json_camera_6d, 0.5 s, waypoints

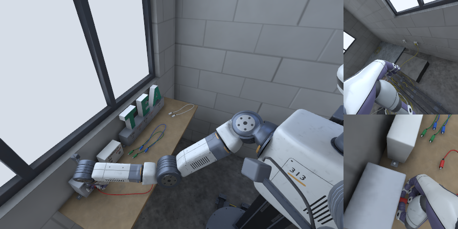R -383 360 758, -47 82 34, 48 -9 87, 1, tips 13 36 105, 19 59 108, 6 45 62, -10 43 56, -22 42 51. L 91 277 213, 0 77 64, 79 -39 47, 96, tips 15 12 123, 21 -106 124, 4 -106 125, -13 -107 122, -28 -104 102. Base. Camera 1593, 0 -77 -64
{"right": {"position": [-0.383, 0.360, 0.758], "rotation": [-0.742, -0.570, 0.353, 0.483, -0.089, 0.871], "gripper": 0.001, "thumb": [0.013, 0.036, 0.105], "index": [0.019, 0.059, 0.108], "middle": [0.006, 0.045, 0.062], "ring": [-0.010, 0.043, 0.056], "little": [-0.022, 0.042, 0.051]}, "left": {"position": [0.091, 0.277, 0.213], "rotation": [-0.610, -0.506, 0.610, 0.793, -0.386, 0.472], "gripper": 0.096, "thumb": [0.015, 0.012, 0.123], "index": [0.021, -0.106, 0.124], "middle": [0.004, -0.106, 0.125], "ring": [-0.013, -0.107, 0.122], "little": [-0.028, -0.104, 0.102]}, "base": [0.000, 0.000, 0.000]}

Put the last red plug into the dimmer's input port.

{"right": {"position": [-0.383, 0.362, 0.758], "rotation": [-0.744, -0.567, 0.354, 0.483, -0.090, 0.871], "gripper": 0.011, "thumb": [0.017, 0.029, 0.106], "index": [0.018, 0.066, 0.108], "middle": [0.006, 0.043, 0.073], "ring": [-0.010, 0.041, 0.063], "little": [-0.021, 0.040, 0.056]}, "left": {"position": [0.091, 0.277, 0.213], "rotation": [-0.609, -0.506, 0.611, 0.793, -0.387, 0.471], "gripper": 0.096, "thumb": [0.015, 0.012, 0.123], "index": [0.021, -0.106, 0.124], "middle": [0.004, -0.106, 0.125], "ring": [-0.013, -0.107, 0.122], "little": [-0.028, -0.104, 0.102]}, "base": [0.000, 0.000, 0.001]}
